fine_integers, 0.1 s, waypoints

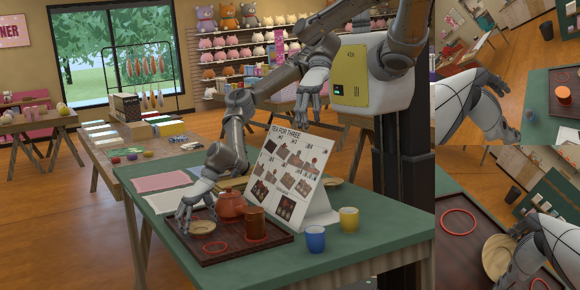R 760 70 41, 2 0 -100, 98 18 2, 96, tips 9 -7 134, 25 108 136, 7 103 135, -11 102 131. L 464 274 353, 1 0 -100, -80 -59 0, 77, tips 11 -4 134, 26 -97 135, 7 -98 135, -11 -43 71. Base. Camera 1157 1382 593, -34 -92 -21, -92 37 -11
75988,7021,4074,20071,23968,237,9623,923,-667,13377,2478,10835,13615,650,10317,13527,-1123,10172,13123,46413,27386,35290,-28039,14146,-113,7684,1102,-444,13406,2613,-9742,13535,653,-9756,13512,-1058,-4338,7130,0,0,0

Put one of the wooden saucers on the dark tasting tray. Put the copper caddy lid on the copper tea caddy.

75985,7051,3868,20243,23798,280,8131,627,-51,13462,2481,10875,13625,744,9720,13527,-1171,10180,13124,46359,27434,35197,-28028,14141,-105,7757,1090,-470,13406,2612,-9658,13531,700,-9685,13513,-1056,-4337,7139,68,4,0
